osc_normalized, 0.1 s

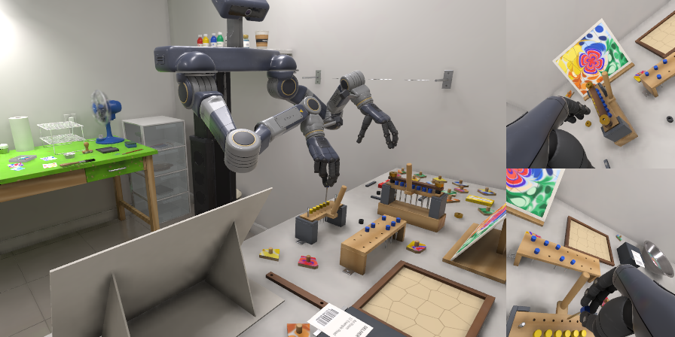R 451 -13 172, 1 0 -100, 90 -44 1, 3, tips 15 38 124, 23 57 125, 6 55 125, -10 42 56, -22 42 51. L 462 271 250, 0 0 -100, -100 0 0, 96, tips 15 12 123, 21 -106 124, 4 -106 125, -13 -107 122, -28 -104 102. Base. Camera 958 -848 509, -67 68 -29, 71 70 -1

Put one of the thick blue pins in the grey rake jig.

[-0.004, 0.000, -0.019, 0.000, 0.000, 0.000, 1.00, 0.000, 0.000, 0.000, 0.000, 0.000, 0.000, 0.000, 0.000, 0.000, 0.000, 0.000, 0.000, 0.000, 0.000, 0.000, 0.000, 0.000, 0.000, 0.000, 0.000, 0.000, -1.00, 0.000, 0.000, 0.000, 0.000, 0.000, 0.000, 0.000, 0.000, 0.000, 0.000, 0.000, 0.000, 0.000, 0.000, 0.000, 0.000, 0.000, 0.000]
